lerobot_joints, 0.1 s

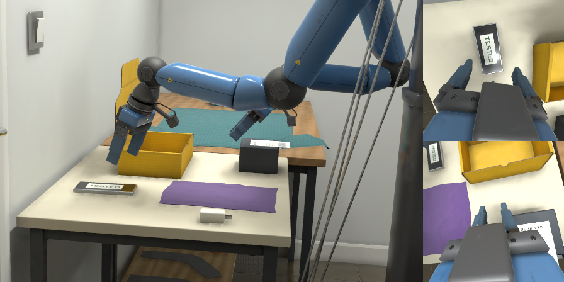R joints -26 -34 128 -19 -59 31, 357 -150 118, 64 0 -77, 0 -100 0, 34. L joints -13 21 78 2 -78 -3, 621 80 96, 33 -11 -94, -29 -96 1, 91. Torso joints 758. Base. Camera 258 1749 510, 8 -97 -21, -99 -10 4
{"right_j1.pos": -26.1, "right_j2.pos": -33.6, "right_j3.pos": 128.4, "right_j4.pos": -19.3, "right_j5.pos": -59.2, "right_j6.pos": 30.8, "right_grip.pos": 36, "left_j1.pos": -13.5, "left_j2.pos": 20.6, "left_j3.pos": 77.8, "left_j4.pos": 1.6, "left_j5.pos": -78.4, "left_j6.pos": -3.5, "left_grip.pos": 97, "t1.pos": 758.0, "forward.pos": 0.0, "left.pos": 0.0, "turn_left.pos": 0.0}

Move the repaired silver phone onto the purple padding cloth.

{"right_j1.pos": -26.1, "right_j2.pos": -33.7, "right_j3.pos": 128.4, "right_j4.pos": -19.3, "right_j5.pos": -59.2, "right_j6.pos": 30.8, "right_grip.pos": 36, "left_j1.pos": -14.6, "left_j2.pos": 28.4, "left_j3.pos": 64.0, "left_j4.pos": -3.3, "left_j5.pos": -76.6, "left_j6.pos": 13.0, "left_grip.pos": 100, "t1.pos": 758.0, "forward.pos": 0.0, "left.pos": 0.0, "turn_left.pos": 0.0}
